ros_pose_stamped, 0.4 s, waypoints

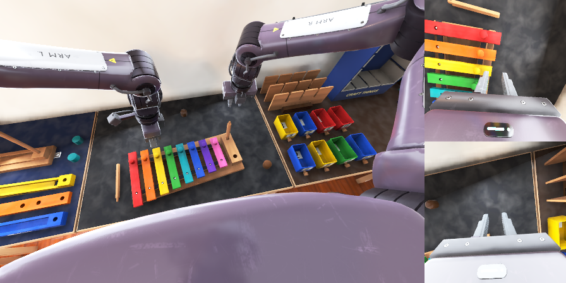R 560 -189 863, 25 -2 -97, -10 -100 0, 30. L 458 142 850, -4 20 -98, 98 20 1, 30. Base. Camera 122 -13 1369, 48 -9 -87, -19 -98 0
right_pose: {position: {x: 0.5600, y: -0.1891, z: 0.8630}, orientation: {x: 0.991, y: -0.048, z: 0.126, w: 0.006}}
right_gripper: {position: 0.0297}
left_pose: {position: {x: 0.4585, y: 0.1416, z: 0.8497}, orientation: {x: -0.629, y: -0.771, z: -0.067, w: 0.077}}
left_gripper: {position: 0.0296}
base: {forward: 0.0000, left: 0.0000, turn_left: 0.000}

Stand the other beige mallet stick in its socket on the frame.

right_pose: {position: {x: 0.5596, y: -0.1885, z: 0.8634}, orientation: {x: 0.991, y: -0.048, z: 0.126, w: 0.006}}
left_pose: {position: {x: 0.4253, y: 0.2025, z: 0.8488}, orientation: {x: -0.377, y: -0.926, z: -0.001, w: -0.005}}
base: {forward: 0.0000, left: -0.0001, turn_left: 0.000}
